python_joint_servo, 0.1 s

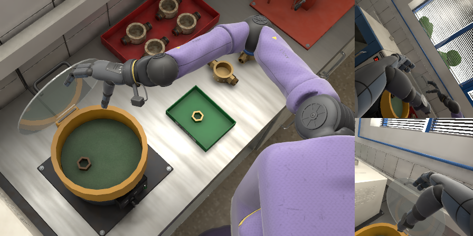R joints 43 68 -36 115 29 -57 79, 549 -379 457, 54 21 -81, 80 -43 42, 83, tips 16 -10 104, 26 91 106, 7 91 106. L joints 17 27 -24 128 59 -32 84, 413 51 496, -3 -98 17, -100 4 8, 83, tips 17 11 104, 26 -92 107, 7 -92 107. Torso joints 606. Camera 394 113 1408, -6 -41 -91, -100 1 6
right.servo_j([0.743, 1.183, -0.628, 2.011, 0.512, -0.995, 1.375])
right.gripper.move(0.083)
right.move_thumb(0.016, -0.010, 0.104)
right.move_index(0.026, 0.091, 0.106)
right.move_middle(0.007, 0.091, 0.106)
left.servo_j([0.291, 0.470, -0.423, 2.231, 1.024, -0.557, 1.462])
left.gripper.move(0.083)
left.move_thumb(0.017, 0.011, 0.104)
left.move_index(0.026, -0.092, 0.107)
left.move_middle(0.007, -0.092, 0.107)
torso.move(0.606)

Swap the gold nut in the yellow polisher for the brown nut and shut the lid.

right.servo_j([0.821, 1.122, -0.643, 1.918, 0.472, -1.020, 1.283])
right.move_thumb(0.016, -0.011, 0.104)
right.move_index(0.026, 0.092, 0.106)
right.move_middle(0.007, 0.092, 0.106)
